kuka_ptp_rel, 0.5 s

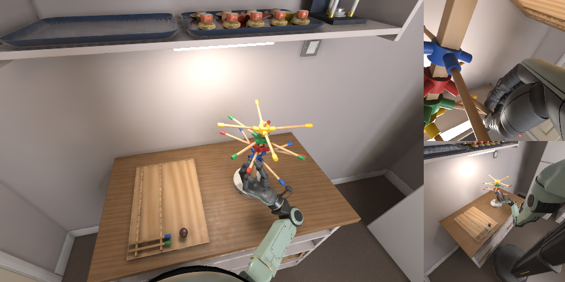R joints 52 16 70 122 -100 105, 534 -256 272, 35 17 92, 50 80 -34, 5, tips 19 42 149, 30 66 150, 8 66 150, -14 51 67. Torso joints 696. Base. Head -11 43. Camera 111 -16 821, 72 -14 -68, -19 -98 0

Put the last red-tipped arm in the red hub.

PTP_REL {A1 -0.01, A2 0.13, A3 -0.20, A4 -0.01, A5 -0.02, A6 -0.05}
GRIP(9.1)
SET_thumb({thumb_x -1.2, thumb_y -12.9, thumb_z 3.4})
SET_index({index_x 0.9, index_y 6.2, index_z 1.7})
SET_middle({middle_x 0.5, middle_y 7.3, middle_z 2.4})
